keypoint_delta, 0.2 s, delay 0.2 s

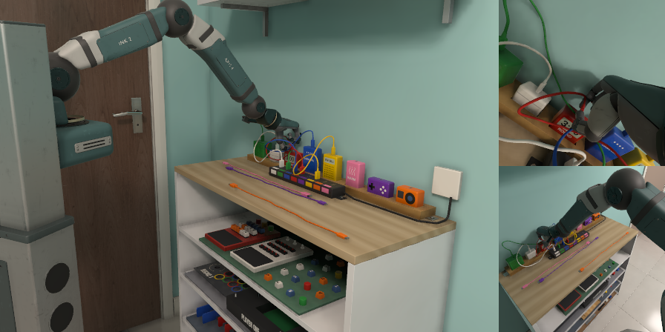R 149 294 1445, 26 94 22, 79 -34 51, 2, tips 17 34 107, 18 57 109, 7 45 62. Base. Camera 376, 0 24 97, 100 -1 0

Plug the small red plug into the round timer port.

R500502499504499502497502498t503516491i504485490m500500499 B500500500
